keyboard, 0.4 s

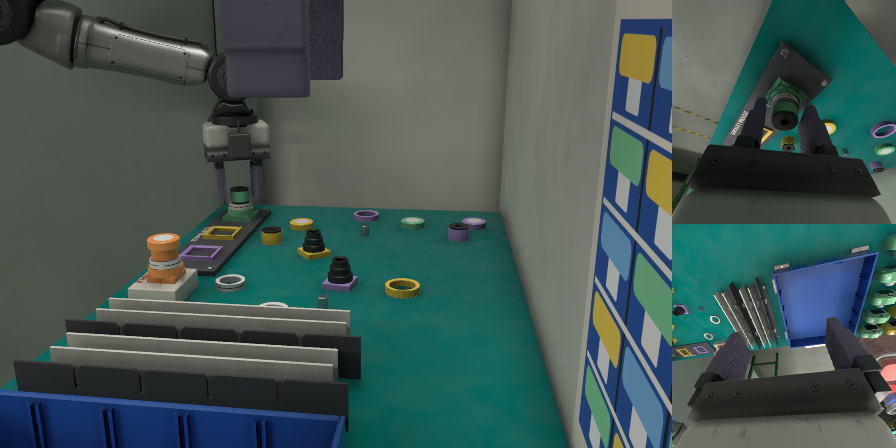R -24 22 375, 0 100 0, -16 0 -99, 94. L -154 248 1022, 0 100 -1, 96 0 26, 42. Base. Camera 302, 0 29 96, 100 1 0

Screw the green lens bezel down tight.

L> d1 f1 q25 x18
